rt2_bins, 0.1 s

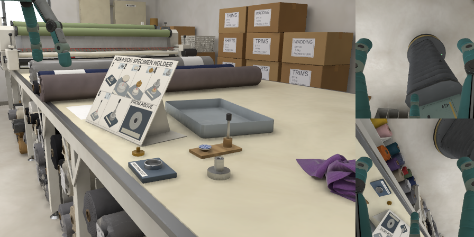R 325 -407 306, 0 0 -100, 0 100 0, 142, tips 0 -82 147, 71 41 147, -71 41 147. L 447 -68 311, 0 0 -100, 0 -100 0, 142, tips 0 82 147, 71 -41 147, -71 -41 147. Base. Camera -102 -852 339, 90 36 -23, 38 -93 1

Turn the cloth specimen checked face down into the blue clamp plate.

0 128 128 128 128 128 128 0 128 128 128 128 128 128 128 128 128 128 128 128 128 128 128 0 128 128 128 128 128 128 128 128 128 145 127 118
